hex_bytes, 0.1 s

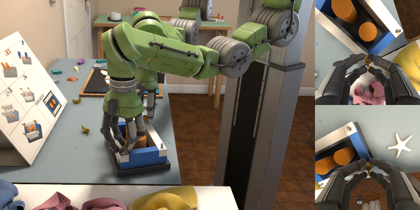R -23 418 874, 0 100 0, 9 0 100, 5, tips 18 -9 146, 18 13 145, -18 12 146, -18 -8 145. L -70 417 690, 0 100 0, 87 0 -50, 5, tips 19 8 146, 18 -13 147, -18 -8 145, -18 9 147. Base. Camera 500, 1 40 91, 100 -3 0

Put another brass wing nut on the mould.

7FA8067F98017FEACFF5F8008008008007F180E8008008008008008008007F57FE7FB7FAAB2FFF8008008008008107F4800800800800800800800800800
